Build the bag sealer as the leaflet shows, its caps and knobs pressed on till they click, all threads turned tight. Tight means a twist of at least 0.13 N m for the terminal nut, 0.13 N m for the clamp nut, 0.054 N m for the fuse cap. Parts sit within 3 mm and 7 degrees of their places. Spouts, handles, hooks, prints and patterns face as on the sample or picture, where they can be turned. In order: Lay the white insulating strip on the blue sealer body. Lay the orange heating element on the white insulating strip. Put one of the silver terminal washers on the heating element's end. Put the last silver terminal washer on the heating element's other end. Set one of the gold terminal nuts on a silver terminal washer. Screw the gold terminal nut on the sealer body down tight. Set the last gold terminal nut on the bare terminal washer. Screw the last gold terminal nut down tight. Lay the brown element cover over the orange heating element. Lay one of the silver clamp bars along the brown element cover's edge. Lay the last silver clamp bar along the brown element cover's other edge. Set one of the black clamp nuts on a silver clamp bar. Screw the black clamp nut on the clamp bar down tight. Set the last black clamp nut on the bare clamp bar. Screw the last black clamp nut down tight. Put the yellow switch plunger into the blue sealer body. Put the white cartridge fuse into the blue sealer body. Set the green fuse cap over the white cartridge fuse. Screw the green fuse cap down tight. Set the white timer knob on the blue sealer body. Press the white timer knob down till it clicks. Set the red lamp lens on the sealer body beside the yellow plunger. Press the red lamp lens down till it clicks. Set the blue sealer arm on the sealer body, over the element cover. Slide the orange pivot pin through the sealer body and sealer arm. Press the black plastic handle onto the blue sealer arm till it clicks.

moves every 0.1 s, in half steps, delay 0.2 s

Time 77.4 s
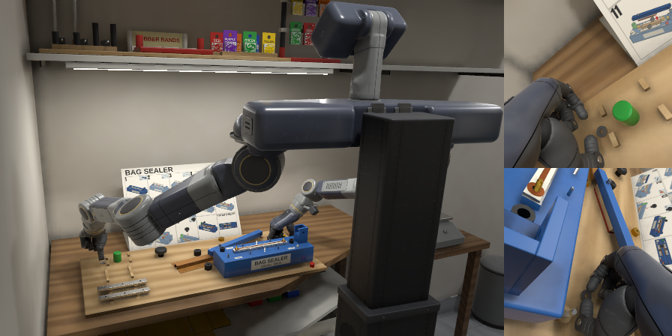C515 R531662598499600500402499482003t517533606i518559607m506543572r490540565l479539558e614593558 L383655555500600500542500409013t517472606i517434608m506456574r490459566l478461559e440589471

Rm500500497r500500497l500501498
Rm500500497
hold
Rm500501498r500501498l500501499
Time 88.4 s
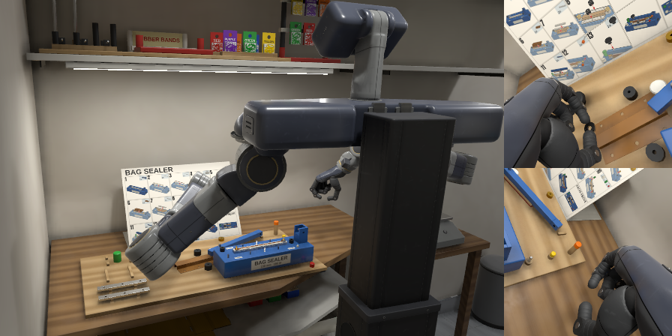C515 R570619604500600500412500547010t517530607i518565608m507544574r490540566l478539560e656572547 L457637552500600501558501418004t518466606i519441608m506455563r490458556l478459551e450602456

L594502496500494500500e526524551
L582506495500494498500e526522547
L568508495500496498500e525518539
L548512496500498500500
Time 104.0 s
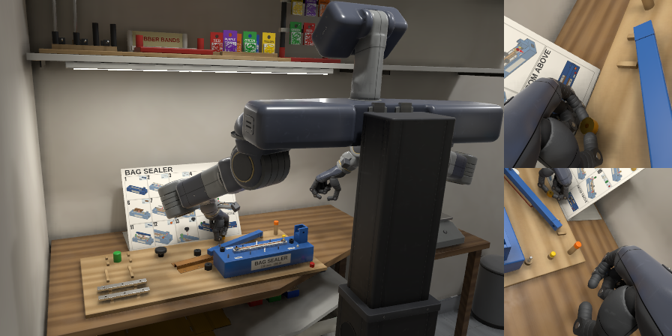C515 R570619604500600500412500547010t517530607i518565608m507544574r490540566l478539560e656572547 L477659605500600501469501405007t518469606i518438608m507456569r490460561l479460555e454587506

L564468456500464500500
L566470454500462500500m500500497l500500498
L566472454500462500500
L566474454500462500500m500499498r499499499l500499499
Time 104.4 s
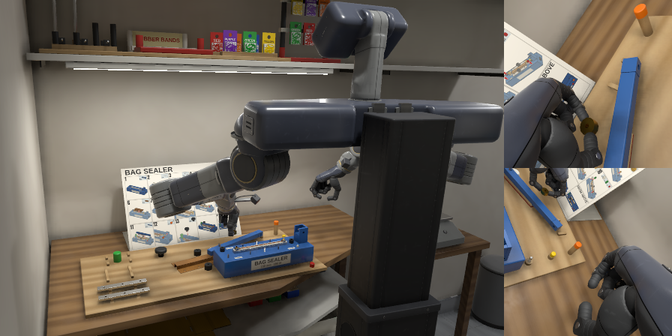C515 R570619604500600500412500547010t517530607i518565608m507544574r490540566l478539560e656572547 L489651597500600500493500400007t518469606i518438608m507456565r490460558l479459553e450586502

L566476454500464500500e529520519
L568478453500464500500e535516527
L568480453500464500500r500498499e543518532
L568484453498464498500e551518536
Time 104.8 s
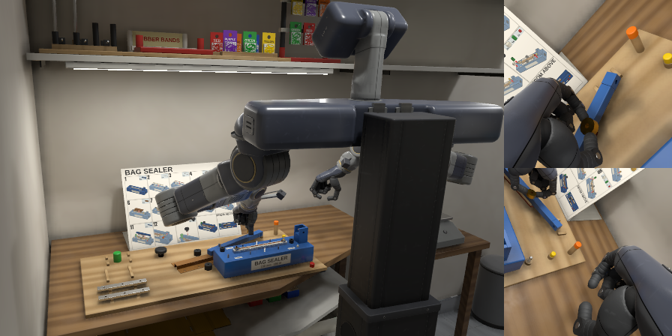C515 R570619604500600500412500547010t517530607i518565608m507544574r490540566l478539560e656572547 L504645587500600501521501402008t518469606i518438608m507455563r490459556l478459551e455592503

L568484453498464500500e557516540
L564488454498466500500e556508542
L554490460500470500500e551502538
L541494468500478500500e543504526
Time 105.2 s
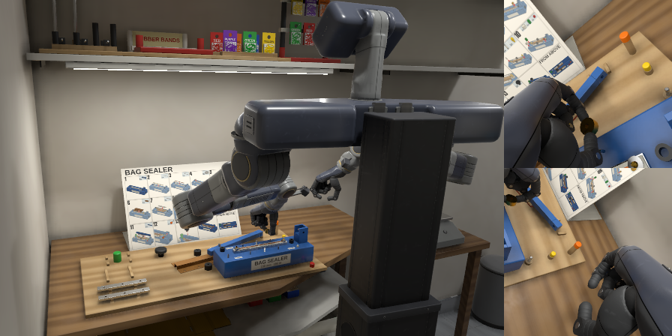C515 R570619604500600500412500547010t517530607i518565608m507544574r490540566l478539560e656572547 L519641576500600500547500412008t518469606i518438608m507455563r490457556l478458551e465596510

L529500475498484500500e535506515
L517502485498490500500
L506500492500496500500
hold
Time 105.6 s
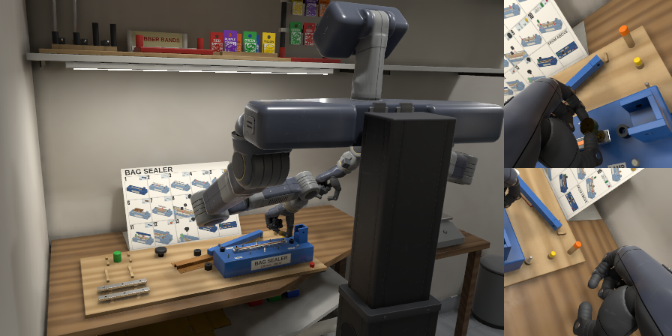C515 R570619604500600500412500547010t517530607i518565608m507544574r490540566l478539560e656571547 L529640569500600500563500422008t518469606i518438608m507455563r490457556l478458551e475597516

hold
L500506496
L500510494
hold
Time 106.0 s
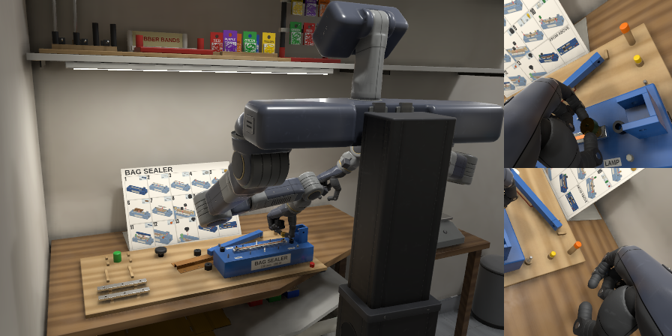C515 R570619604500600500412500547010t517530607i518565608m507544574r490540566l478539560e656572547 L530640569500600500564500423008t518469606i518438608m507455563r490457556l478458551e476597516

hold
hold
L498500498
L498502498
L498506498
